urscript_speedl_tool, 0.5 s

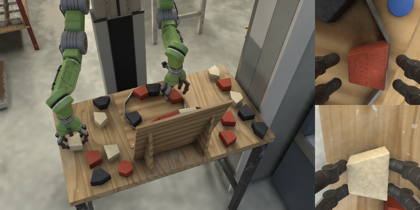R -345 1115 733, 0 100 0, 93 0 37, 47, tips 18 -31 146, 18 32 146, -18 32 146, -18 -31 146. L 74 1110 988, 0 100 0, 82 0 57, 70, tips 18 43 146, 18 -43 146, -18 -43 146, -18 43 146. Base. Camera 1161, 0 77 64, 100 0 0

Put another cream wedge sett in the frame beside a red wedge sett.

speedl(in_tool([0.031, 0.106, -0.067, 0.00, -0.01, -0.18]), a=5) # right
rq_move(191) # right
set_thumb([0.000, 0.000, 0.000]) # right
set_index([0.000, 0.000, 0.000]) # right
set_middle([0.000, 0.000, 0.000]) # right
set_ring([0.000, 0.000, 0.000]) # right
speedl(in_tool([-0.045, 0.146, -0.056, 0.00, 0.00, -0.69]), a=5) # left
rq_move(113) # left
set_thumb([0.000, 0.000, 0.000]) # left
set_index([0.000, 0.000, 0.000]) # left
set_middle([0.000, 0.000, 0.000]) # left
set_ring([0.000, 0.000, 0.000]) # left
set_base([0.000, 0.000, 0.000])
